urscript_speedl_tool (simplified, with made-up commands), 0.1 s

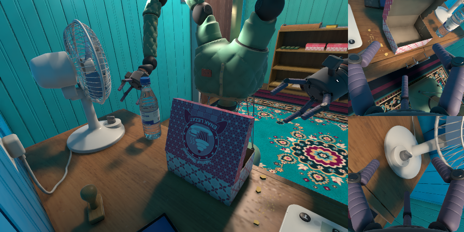R -244 287 749, -43 49 -76, -24 -87 -42, 102. L 283 223 417, -86 49 -17, -49 -67 56, 102. Camera 401, -3 46 89, 100 7 0

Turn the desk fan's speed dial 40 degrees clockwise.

right: speedl(in_tool([0.001, -0.008, -0.034, 0.00, 0.00, 0.00]), a=5)
right: rq_move(1)
left: speedl(in_tool([0.000, 0.000, 0.000, 0.00, 0.00, 0.00]), a=5)
left: rq_move(1)
